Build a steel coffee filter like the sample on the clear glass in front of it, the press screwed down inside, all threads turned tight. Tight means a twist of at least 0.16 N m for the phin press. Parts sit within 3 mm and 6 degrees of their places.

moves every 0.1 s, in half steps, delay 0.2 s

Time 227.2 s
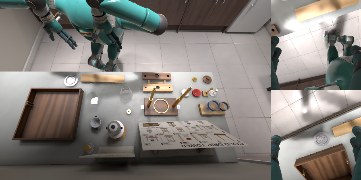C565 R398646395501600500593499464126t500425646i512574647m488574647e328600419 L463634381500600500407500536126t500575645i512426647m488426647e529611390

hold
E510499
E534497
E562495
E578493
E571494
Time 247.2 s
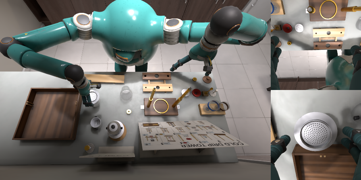C565 R440672323500600500508500400093t500445645i512555647m488555647e371612352 L560619331499600499400499507126t500575645i512426647m488426647e619596361

R513502452501434502500i500495500e524504472
R514506450500430500500t500492500i500499500m500499500
R512500451500428500500t500498501i500496500m500496500
R510498450502428499500t500501500i500498500m500499500
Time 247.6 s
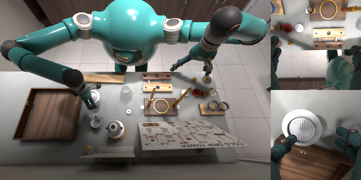C565 R443670314500600500547500412071t500455645i512544647m488544647e375612348 L560618331499600499400500507126t500575645i512426647m488426647e620596361

R511494447500428500500t500505500
R511496451500428500500t500502500i500499500m500498500
R509498457500428500500t500505500i500496500m500496500
R507500462500434500500t500501500i500501500m500501500
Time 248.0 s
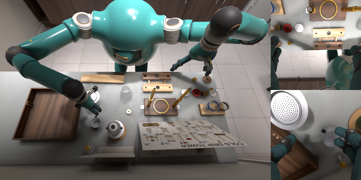C565 R445670303500600501586500448070t500455646i512542647m488542647e380614342 L560619331500600500400500507126t500575645i512426647m488426647e620596361

R507500467500442500500i500501500m500501500e518498486
R507500474500456500500m500502500
R505500484500472500500
R503500492500486500500
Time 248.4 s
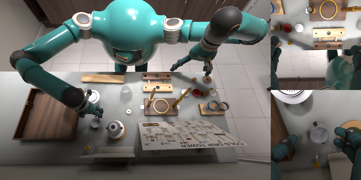C565 R447669296500600501599500488068t500457646i512542647m488541647e385616338 L560619331499600500400500507126t500575645i512426647m488426647e620596361

R501500497
hold
hold
R500518491497486499500
R500536482497472499500
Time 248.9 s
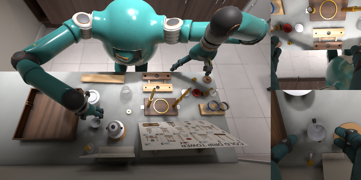C565 R447669293500600501600500502069t500456646i512542647m488542647e386616336 L560619331499600499400499507126t500575645i512426647m488426647e620596361

R500546479500464500500
R501546477500462500500
R501538481500470500500
R501524488498480501500
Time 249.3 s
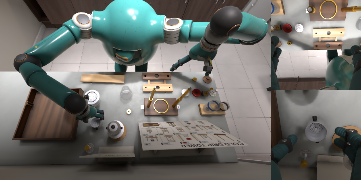C565 R447676290500600500598500519069t500456646i512542647m488542647e387619335 L560619331499600500400499507126t500575645i512426647m488426647e620596361

R500512496498490501500
R499504498500496500500
hold
R500500500
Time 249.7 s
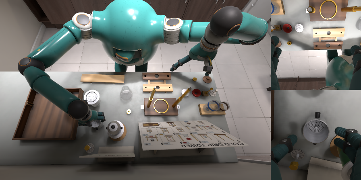C565 R448682287500600499594500535069t500456646i512542647m488542647e389623334 L560619331499600499400499507126t500575645i512426647m488426647e620596361

R500502500
R500516500
R500532500
R500542500
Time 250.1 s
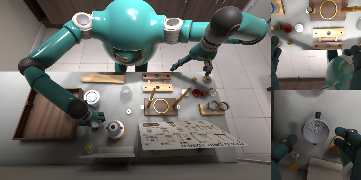C565 R447682287500600500594500535069t500456646i512542647m488542647e389623334 L560619331499600499400499507126t500575645i512426647m488426647e620596361

R500542500
R500534500
R500524500
R500514500
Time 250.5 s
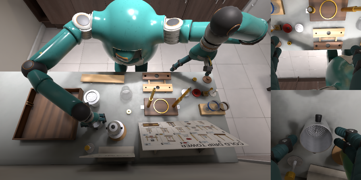C565 R447691287500600500594500535069t500456646i512542647m488542647e389627334 L560619331499600500400499507126t500575645i512426647m488426647e620596361

hold
hold
Rt500504500i500496500m500496500
Rt500512500i500488500m500488500
hold
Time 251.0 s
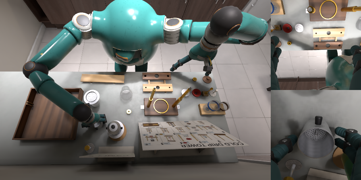C565 R447693287500600500594500535069t500456646i512542647m488542647e389629334 L560619331499600499400499507126t500575645i512426647m488426647e620596361

Rt500502500i500499500m500499500
Rt500505499i500496499m500496499
Rt500510497i500493498m500493498
Rt500513497i500490498m500490498
hold
Rt500512498i500490499m500490499
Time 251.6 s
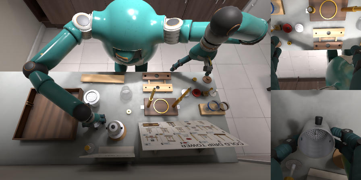C565 R447693287500600500594500535051t500466645i512534646m488534646e389629334 L560619331499600500400499507126t500575645i512426647m488426647e620596361

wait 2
R500474500
R499450503e499468498
R496434509500502500500
R491430521
R483420536500506500500
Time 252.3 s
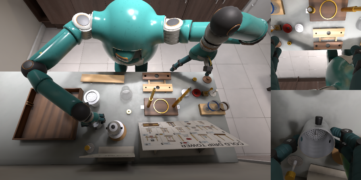C565 R447688287500600499594500535050t500466645i512533647m488533647e388625334 L560619331499600500400499507126t500575645i512426647m488426647e620596361

R478420552500508500500
R478424566500510500500
R484434576502510499500
R490456589503512501500e464468539
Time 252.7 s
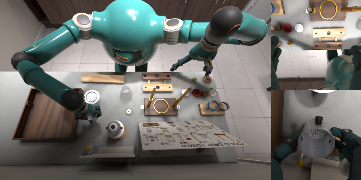C565 R444672295500600499595500531050t500466645i512533647m488533647e383617339 L560619331499600500400499507126t500575645i512426647m488426647e619596361

R493478594501512502500e467472540
R492494583500510500500
R489502565502510499500
R490518537
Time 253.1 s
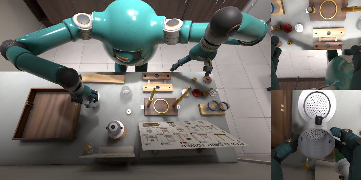C565 R441662314500600499597501523050t500466645i512533647m488533647e375610348 L560619331499600500400499507126t500575645i512426647m488426647e619596361

R497522515
R500516504
R500506500
hold
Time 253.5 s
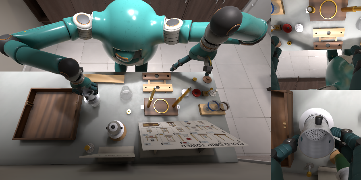C565 R440664323500600500598500519050t500466645i512533647m488533647e371610353 L560619331499600500400499507126t500575645i512426647m488426647e620596361

hold
R500500500
R499504498
R499508498
R500510500
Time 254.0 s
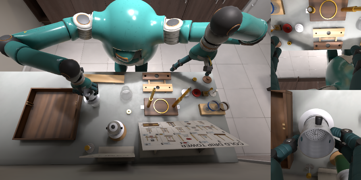C565 R440665323500600500598500519050t500466645i512533647m488533647e371611353 L560619331499600499400499507126t500575645i512426647m488426647e620596361

R500512500
R500512500
R500510500
R500510500
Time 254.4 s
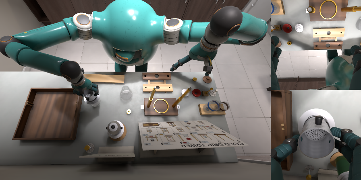C565 R439667323500600500598500519050t500466645i512533647m488533647e371612352 L560619331499600499400499507126t500575645i512426647m488426647e619596361

R500510500
R500510500
R500510500
R500512500
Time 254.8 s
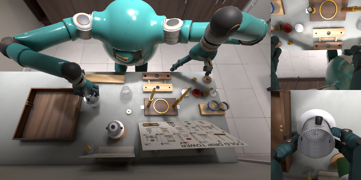C565 R439670323500600500598500519050t500466645i512533647m488533647e370613352 L560619331499600500400499507126t500575645i512426647m488426647e619596361

R500500500
hold
hold
hold
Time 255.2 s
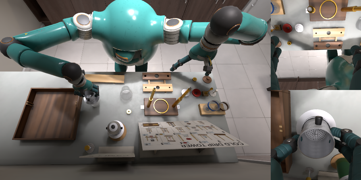C565 R439670323500600500598500519050t500466645i512533647m488533647e370613352 L560619331499600499400499507126t500575645i512426647m488426647e619596361

hold
hold
Rt500509499i500493499m500493499 L473504501494516497500t500495500i500505500m500505500
Rt500502500i500498500m500498500 L446506501488534495500t500488500i500512500m500512500
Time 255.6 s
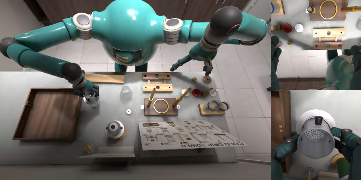C565 R439670323500600500598500519050t500466645i512533647m488533647e370613352 L560619331499600500400499507126t500575645i512426647m488426647e619596361

Rt500499500i500501500m500501500 L423508500485550492500t500488500i500512500m500512500
R500500500t500498500i500503500m500503500 L411510499481560490500t500490500i500511500m500511500e446474436
Rt500497500i500504500m500504500 L410508500480566488500t500493500i500511500m500511500e443462447
R500496500t500496500i500505500m500505500 L414504500478568489500t500494500i500511500m500511500e440462455
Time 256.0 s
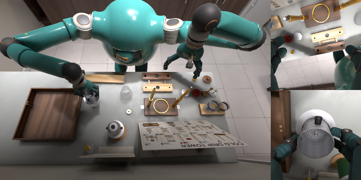C565 R439670323500600500598500519052t500464646i512534647m488533647e370613352 L550620331502600492404505529112t500565646i512436647m488436647e614595352

R500472500t500495500i500505500m500506500 L412502496479566486500t500495500i500511500m500511500e432462452
R500448500t500505500i500495500m500495500 L410498493480564483500t500494500i500504500m500504500e423456457
R500436491500498500500t500512500i500488500m500488500 L409492489482564478500t500493500i500504500m500504500e412448465
R497440477500496500500m500488500 L409484487482562474500t500492500i500503500m500503500e408444476
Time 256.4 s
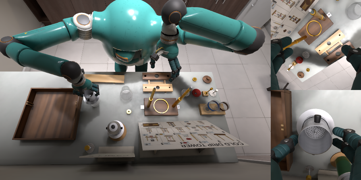C565 R439666323500600500598500519062t500460646i512539647m488539647e371612352 L528621331504596472436524573089t500557646i512450647m488450647e600587341

R495466444499488498500t500502500i500498500m500498500 L417480485481562472500t500497500i500506500m500506500e411448486
R495496412498478496500t500506499i500495499m500495499 L425482485480562470500t500501500i500502500m500502500e418464486
R494520395499474498500t500503499i500498499m500498499 L425492494480560470500t500498500
R495532392499474498500t500508499i500493499m500493499 L425504503481558469500t500491500i500507500m500507500
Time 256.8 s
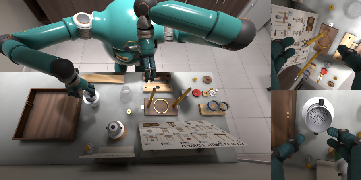C565 R439656314501600500597499526042t500469646i512529647m488529647e373608351 L510617328507590456482544588079t500550646i512454647m488454647e581575335

R495536392496474497500t500502500i500498500m500498500 L437508508484556461500t500497500i500499500m500499500e414482491
R494540395496476497500t500503500i500498500m500498500 L452512512485550454500t500494500i500504500m500504500e422466514
R493538393496474497500t500499501i500500501m500501501 L462514513485548449500t500502500i500496500m500496500e424466519
R492532394496474497500 L462516513485548449500e422482514
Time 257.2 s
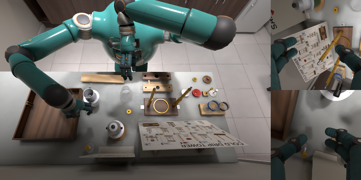C565 R438663291503600499590497544032t500475645i512525646m488524646e380614342 L495618328508581442533553578072t500545646i512457647m488457647e562571332

R491522396495474498500 L460518514485546449500
R491520410496476497500t500499500 L459520517485546449500
R491510432496482497500 L458520520485548449500
R495508455496490500500 L458524520485548449500
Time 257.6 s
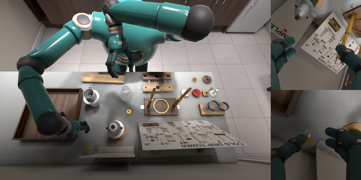C565 R436669268506600498580497560034t500474646i512525647m488526647e391619333 L487622331514568428575540553075t500547646i512454647m488454647e544566335

R498504479 L461524520485542454500
R499502494498498501500 L465522519488538459500
L473516514491528471500
L484512508494518480500
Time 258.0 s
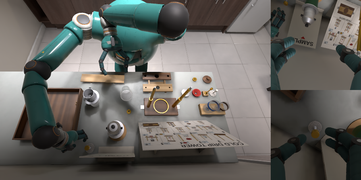C565 R435670260506600497576497565034t500474646i512525647m488526647e398621329 L478626335511554417597512520076t500547646i512454647m488454647e528566339

R502500499 L493506504497510490500
hold
hold
hold
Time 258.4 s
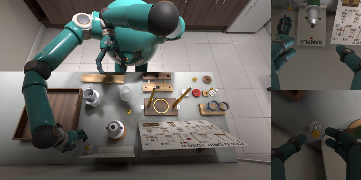C565 R435670260506600497575497566034t500474646i512525647m488526647e398620329 L475628336507550413600500508076t500547646i512454647m488454647e521567341

R506516490
R513532482
R518544475502500499500e535514486
R518544475 L500500500
R514534479
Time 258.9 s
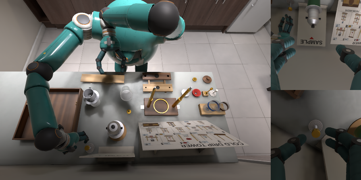C565 R436674258506600497575497566034t500474646i512525647m488526647e401622328 L475628337507550414600500508076t500547646i512454647m488454647e521567341

R509526486
hold
R502504499
hold
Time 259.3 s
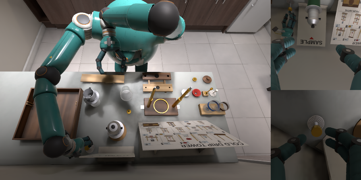C565 R439681254507600498575497566034t500474646i512525647m488526647e408625325 L475628337507550414600500508076t500547646i512454647m488454647e521567341

hold
R502516499
R502534499
R503536501
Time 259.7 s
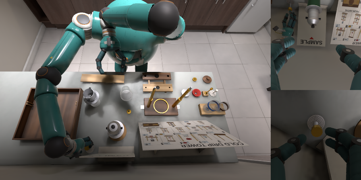C565 R439682253506600497575497566034t500474646i512525647m488526647e408625325 L475628337507550414600500508076t500547646i512454647m488454647e521567341

R502526499
R502514499
hold
hold
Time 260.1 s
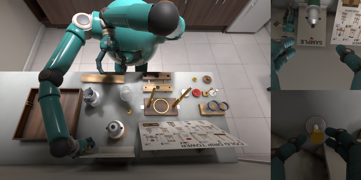C565 R440689253507600498575497566034t500474646i512525647m488526647e408629325 L475628337507550414600500508076t500547646i512454647m488454647e521567341

Rt500509500i500494500m500491500
Rt500511500m500488500
Rt500505500i500494500m500494500
Rt500505500i500494500m500494500
Rt500503499i500498499m500497499
